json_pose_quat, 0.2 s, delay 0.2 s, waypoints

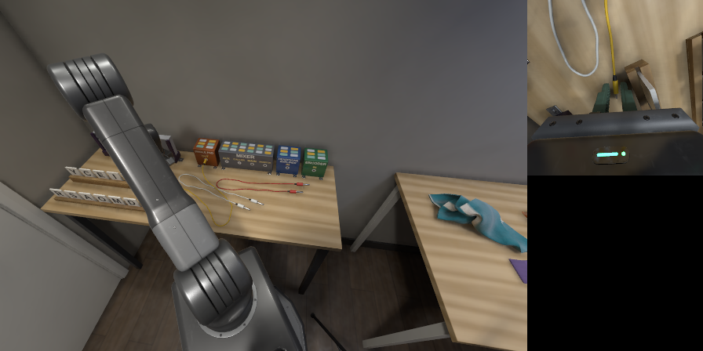R 624 83 22, -2 3 -100, -60 80 3, 18. Camera -97 -33 721, 60 -29 -75, -43 -90 0
{"arm": {"position": [0.624, 0.083, 0.022], "rotation": [0.005, 0.314, -0.949, -0.016], "gripper": 0.018}}

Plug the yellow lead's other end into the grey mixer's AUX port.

{"arm": {"position": [0.624, 0.083, 0.012], "rotation": [0.007, 0.313, -0.950, -0.018], "gripper": 0.000}}
